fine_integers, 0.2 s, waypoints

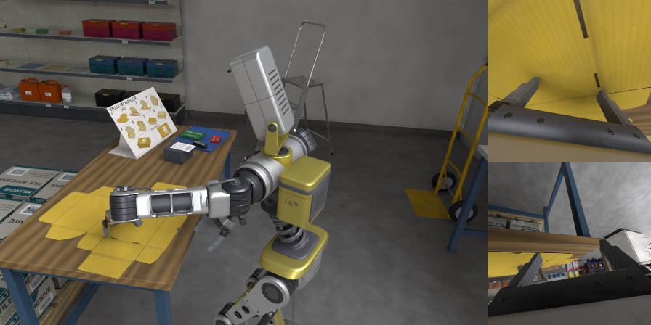R 235 144 846, 34 62 -70, -88 48 0, 110. L 555 250 818, 36 -11 -93, 29 96 0, 110. Base. Camera -433 944 1723, 47 -74 -48, -84 -54 3
23476,14377,84613,-12326,20736,5097,11000,55461,25042,81765,4081,27341,-776,11000,0,0,0

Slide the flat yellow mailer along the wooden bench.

23524,14444,84610,-12325,20750,5095,11000,51442,27700,80606,3990,28417,-534,11000,2,1,-1
